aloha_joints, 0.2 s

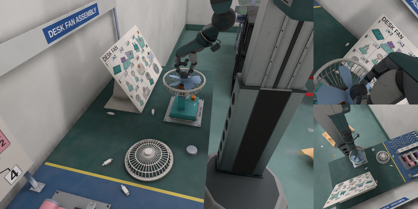R joints 98 59 134 -51 0, 22 -376 202, 0 -1 -100, -14 -99 1, 10, tips 13 29 125, 18 64 126, 6 43 70. Torso joints 939. Base. Camera 728 -350 608, -76 -16 -63, -17 98 -4
[1.712, 1.037, 2.346, -0.895, -0.001, 0.10, 0.013, 0.029, 0.125, 0.018, 0.064, 0.126, 0.006, 0.043, 0.070, 0.939, 0.000, 0.000, 0.000]

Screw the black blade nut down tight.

[1.712, 1.035, 2.348, -0.896, -0.001, 0.00, 0.017, 0.029, 0.125, 0.015, 0.064, 0.126, 0.006, 0.043, 0.070, 0.939, 0.000, 0.000, 0.000]
